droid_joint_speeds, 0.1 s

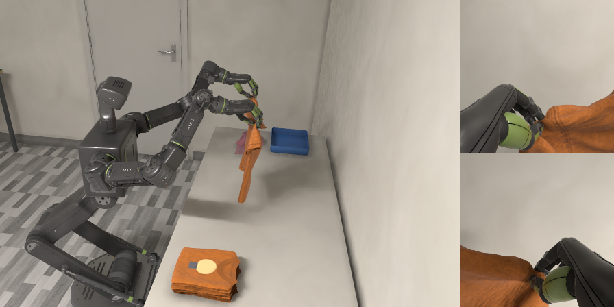R joints 112 32 -63 81 56 -75 39, 619 -146 1241, 57 8 -82, 81 11 57, 0, tips 16 45 122, 16 60 126, 4 55 125, -12 52 122, -27 53 109. L joints 103 25 -45 81 44 -84 32, 619 141 1240, 57 -8 -82, -81 11 -57, 0, tips 13 -46 121, 21 -57 125, 4 -56 124, -13 -51 122, -27 -53 109. Torso joints 279. Base. Camera 519 -1486 1827, 1 88 -47, 100 1 4

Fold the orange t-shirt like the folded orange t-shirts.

[-0.02, 0.03, 0.01, 0.05, -0.02, 0.03, 0.01, 1.00, 0.000, 0.000, 0.000, 0.000, 0.000, 0.000, 0.000, 0.000, 0.000, 0.000, 0.000, 0.000, 0.000, 0.000, 0.000, 0.00, 0.00, 0.00, 0.00, 0.00, 0.00, 0.00, 1.00, 0.000, 0.000, 0.000, 0.000, 0.000, 0.000, 0.000, 0.000, 0.000, 0.000, 0.000, 0.000, 0.000, 0.000, 0.000, 0.000, 0.000, 0.000, 0.00]
